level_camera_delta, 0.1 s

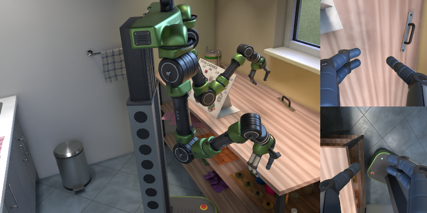R 331 806 959, -1 100 0, -89 -1 -45, 48, tips 0 -33 146, 12 32 146, -12 32 147. L 542 758 1726, 16 98 12, 98 -17 11, 47, tips 0 33 145, 12 -32 146, -12 -32 147. Base. Camera 1762, -4 45 89, 100 9 0

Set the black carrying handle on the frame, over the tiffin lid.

R500500500500500500501t500500500i500500500m500500500 L549522518500500500501t500500500i500500500m500500500 B500500500
